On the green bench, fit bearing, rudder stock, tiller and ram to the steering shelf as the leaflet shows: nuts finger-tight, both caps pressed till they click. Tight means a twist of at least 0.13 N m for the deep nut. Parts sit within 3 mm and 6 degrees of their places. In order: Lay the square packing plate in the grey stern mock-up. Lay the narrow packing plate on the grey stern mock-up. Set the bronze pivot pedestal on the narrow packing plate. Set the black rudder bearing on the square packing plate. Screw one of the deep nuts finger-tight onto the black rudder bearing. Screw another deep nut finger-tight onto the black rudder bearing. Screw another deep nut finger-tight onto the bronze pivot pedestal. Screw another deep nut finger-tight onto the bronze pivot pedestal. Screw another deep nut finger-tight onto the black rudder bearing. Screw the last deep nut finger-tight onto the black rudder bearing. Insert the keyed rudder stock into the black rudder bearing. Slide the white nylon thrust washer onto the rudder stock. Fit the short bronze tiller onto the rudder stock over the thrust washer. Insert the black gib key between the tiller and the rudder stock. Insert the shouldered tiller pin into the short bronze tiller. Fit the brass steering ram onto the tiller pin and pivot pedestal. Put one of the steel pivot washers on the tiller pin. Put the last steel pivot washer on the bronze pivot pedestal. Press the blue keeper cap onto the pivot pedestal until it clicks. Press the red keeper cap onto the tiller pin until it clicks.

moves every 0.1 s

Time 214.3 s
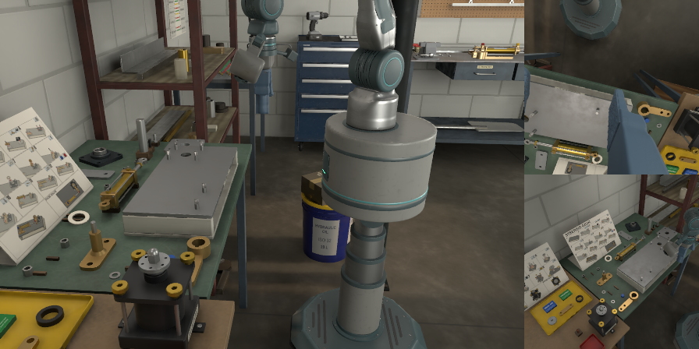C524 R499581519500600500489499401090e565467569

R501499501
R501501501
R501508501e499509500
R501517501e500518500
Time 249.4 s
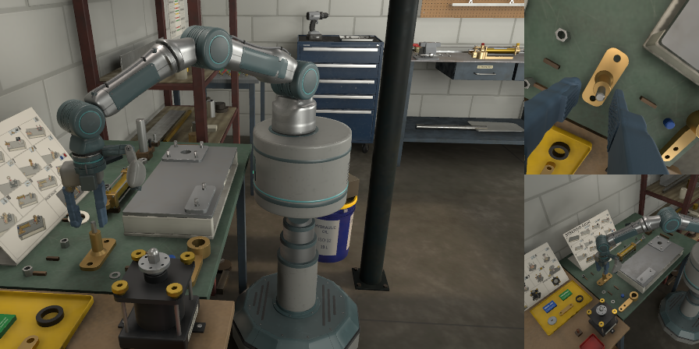C524 R404636474500600500598500518040e464544543

R501517501
R502516501
R502514501
R501511501
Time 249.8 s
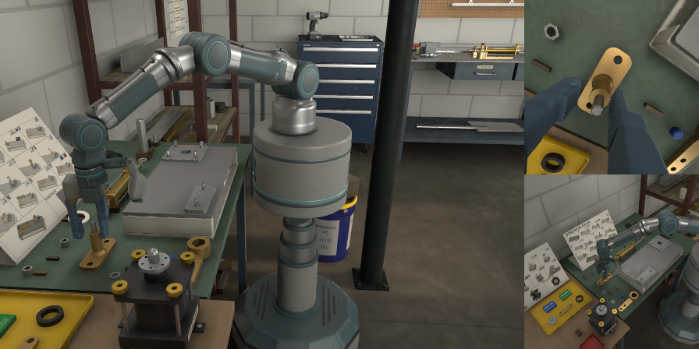C524 R404643474500600500598500518040e463548542

R501508501
R501505502
R502504502
R501503501
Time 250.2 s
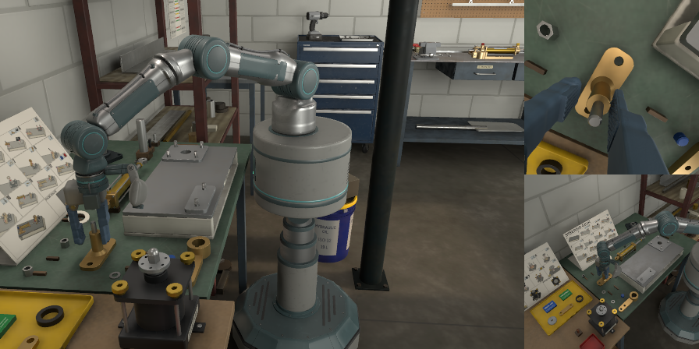C524 R404647474500600500598500518040e463549541

R501502501
hold
R502498501
R502497501500500500460
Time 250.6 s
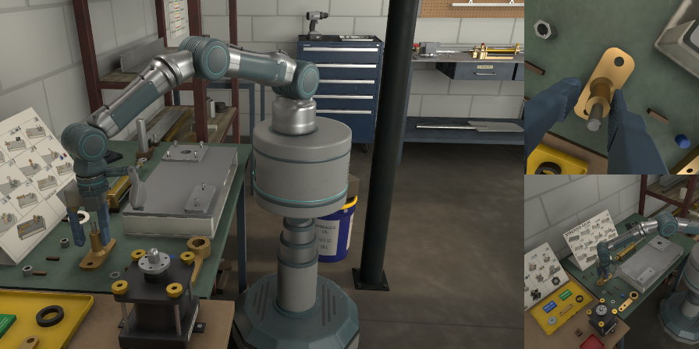C524 R404648474500600500598500518040e463550541

R501498501
hold
hold
hold
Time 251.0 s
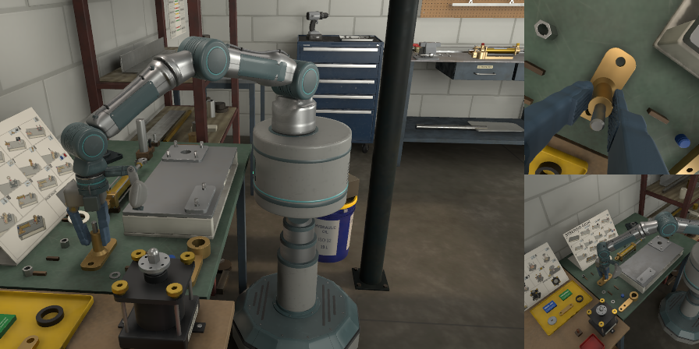C524 R404648474500600500598500518025e463550541

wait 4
R502498501
hold
hold
R502491501
R505483501
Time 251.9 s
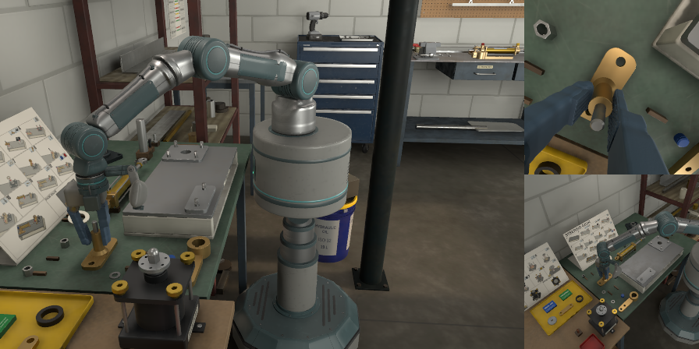C524 R404647474500600500598500518025e463549541

R514470502
R525459504
R533453504
R535454504
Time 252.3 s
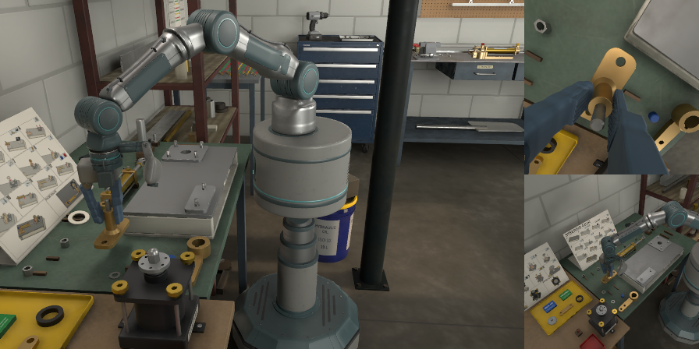C524 R415632475500600499598500518025e470533544

R536457506
R536460511
R536469523
R536479533
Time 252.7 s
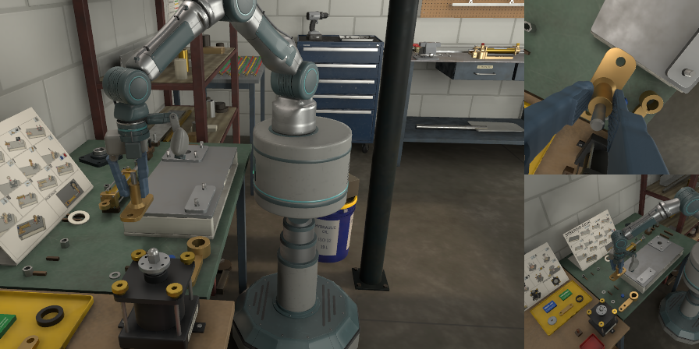C524 R430619482500600499598500518025e480515551

R535488539
R533493539501501500500
R528496530
R522496518
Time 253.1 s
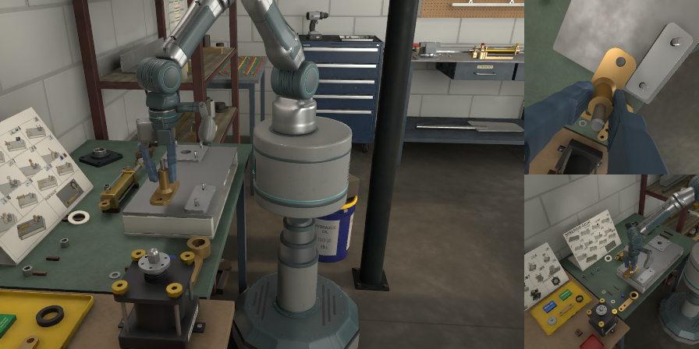C524 R443617496500600500599500517025e489501561

R513496508
R505496503
hold
hold
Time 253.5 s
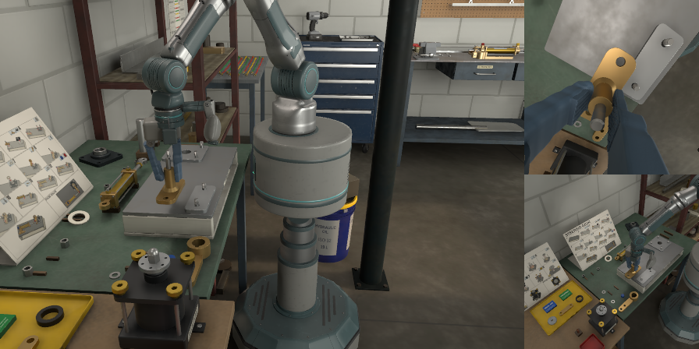C524 R445617497500600500599500517025e491500562

hold
R508498508
R516500516
R522501522
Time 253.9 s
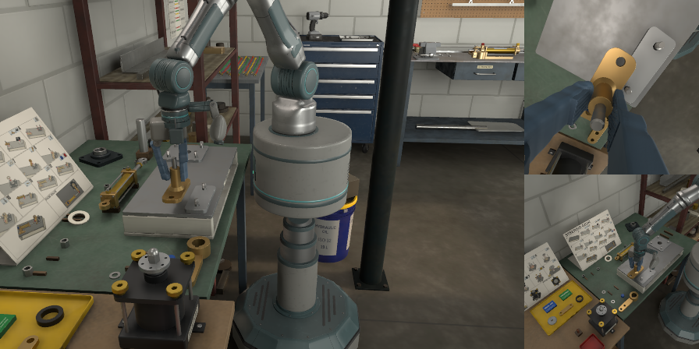C524 R449618501500600500599500517025e493498564

R524501523
R524501523
R523501523
R518503519
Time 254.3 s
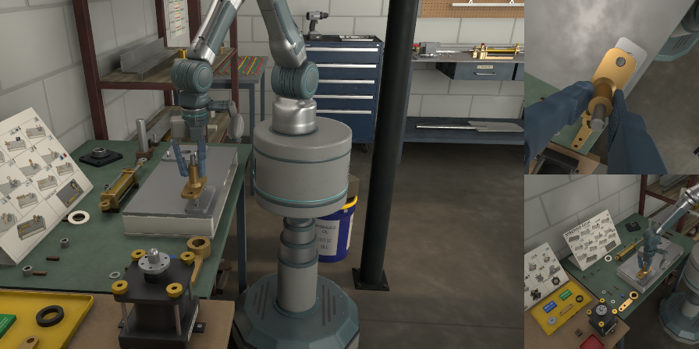C524 R459621511500600500599500517025e498492570

R513503513
R507501506
hold
R500496501500500501500
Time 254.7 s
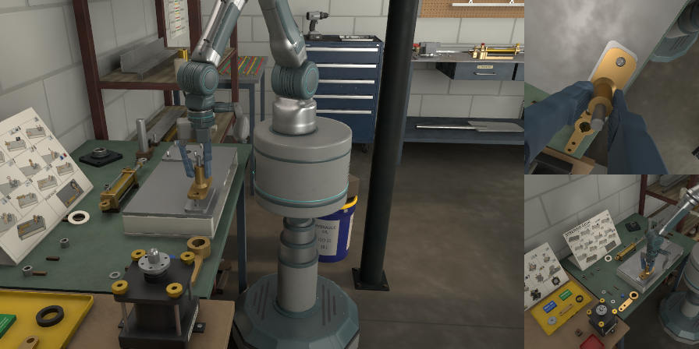C524 R461622513500600500599500517025e499492571

R500496501
hold
hold
R501499501
R501501501
